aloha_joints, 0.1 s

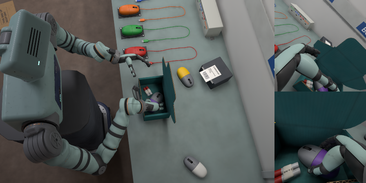R joints 29 19 -38 111 24 -93 120, 501 -44 28, 26 48 -84, 88 -48 0, 53, tips 12 6 104, 18 72 105, 4 71 105. L joints 14 19 -28 140 17 -81 146, 447 69 185, 55 -81 -18, -75 -58 30, 81, tips 13 10 103, 18 -89 104, 3 -89 105. Torso joints 232. Base. Camera 362 -393 1182, 5 34 -94, 99 -14 0
[0.246, 0.331, -0.481, 2.446, 0.304, -1.421, 2.548, 1.00, 0.013, 0.010, 0.103, 0.018, -0.089, 0.104, 0.003, -0.089, 0.105, 0.512, 0.334, -0.665, 1.940, 0.418, -1.625, 2.087, 0.65, 0.012, 0.006, 0.104, 0.018, 0.072, 0.105, 0.004, 0.071, 0.105, 0.232, 0.000, 0.000, 0.000]

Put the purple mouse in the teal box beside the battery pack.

[0.246, 0.331, -0.481, 2.447, 0.304, -1.421, 2.548, 1.00, 0.013, 0.010, 0.103, 0.018, -0.089, 0.104, 0.003, -0.089, 0.105, 0.517, 0.325, -0.651, 1.957, 0.437, -1.660, 2.084, 0.69, 0.013, 0.005, 0.104, 0.018, 0.074, 0.105, 0.004, 0.074, 0.105, 0.232, 0.000, 0.000, 0.000]
